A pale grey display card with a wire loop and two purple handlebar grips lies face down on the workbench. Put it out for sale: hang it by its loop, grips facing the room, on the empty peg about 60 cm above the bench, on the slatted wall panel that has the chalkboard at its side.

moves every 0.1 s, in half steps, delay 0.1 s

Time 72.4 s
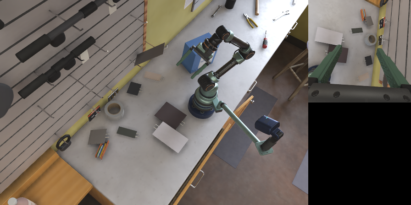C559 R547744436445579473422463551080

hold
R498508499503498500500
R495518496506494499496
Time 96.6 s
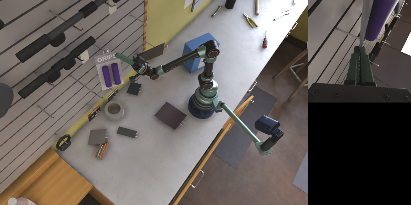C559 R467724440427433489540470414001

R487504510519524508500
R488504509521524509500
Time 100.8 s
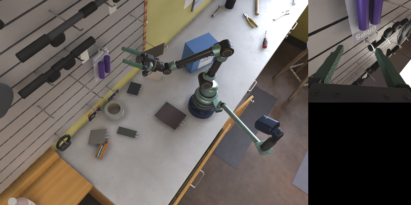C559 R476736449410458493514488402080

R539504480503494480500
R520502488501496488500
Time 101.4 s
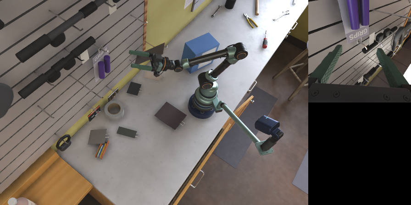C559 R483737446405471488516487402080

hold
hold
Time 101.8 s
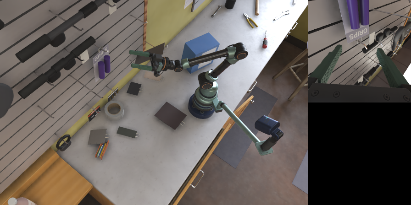C559 R483737446405471489516487402080

hold
hold
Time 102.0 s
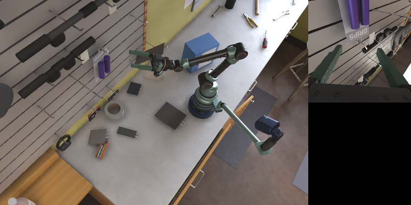C559 R483737446405471489516487402080

done
